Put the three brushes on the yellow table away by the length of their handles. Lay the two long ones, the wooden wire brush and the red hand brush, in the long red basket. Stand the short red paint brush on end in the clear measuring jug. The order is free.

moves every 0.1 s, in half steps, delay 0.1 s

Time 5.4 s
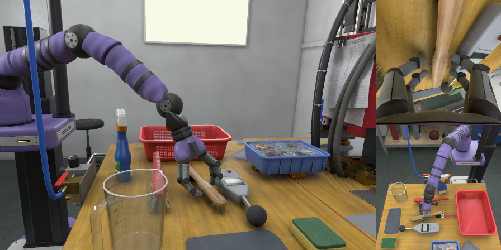C512 R514579420542589481584470546047t518469646i518531647m482531647r482469647e420479453

Rt500505501i500494500m500494500r500506500
Rt500510501i500488500m500488500r500512500
Rt500512500i500488500m500488500r500512500
Rt500513500i500487500m500487500r500513500
Rt500503498i500495498m500496498r500505498
Rt500510495i500482492m500482492r500518492
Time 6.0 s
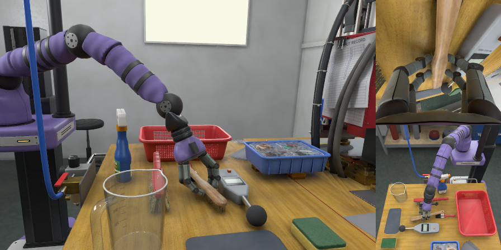C512 R514579420542589481584470546025t518480647i518521648m482521648r482478648e420479453

Rt500519490i500470484m500470484r500531484
Rt500523488i500467482m500466482r500536481
R500488502t500523489i500469484
R499470504i500472486m500468484r500536481
R499446506
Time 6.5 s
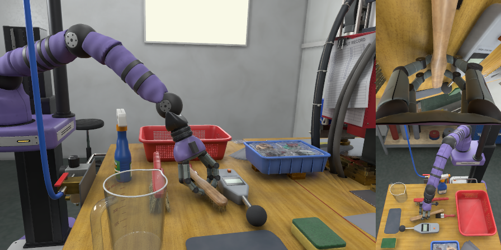C512 R514579420542589481584470546019t518482645i518517644m482519645r482479647e420478453

R497420510500502500500
R495408522504514503500e487444535
R491406535509532505500e492450553
R488420555513546508500
R482440572515556510500
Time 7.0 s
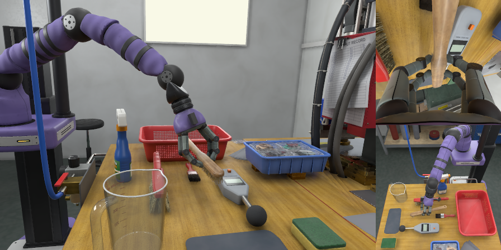C512 R512558425538590480589470534019t518482645i518517645m482519645r482479647e417465461

R478462586513560510500
R475482591509562507500
R475492593507564507500
R477498594503564507500
R477498594501562506500
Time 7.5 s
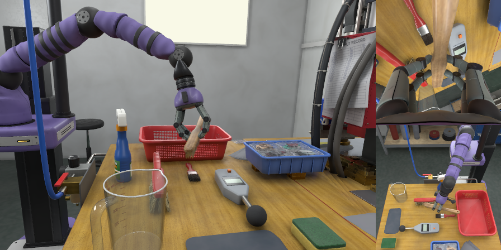C512 R506548448518595474594476476019t518482645i518517645m482519645r482479647e418462482

R474498595499564504500i500473487r500537480
R475498593495564503500
R475498593493562503500
R475500593490562503500
R475500593488562500500
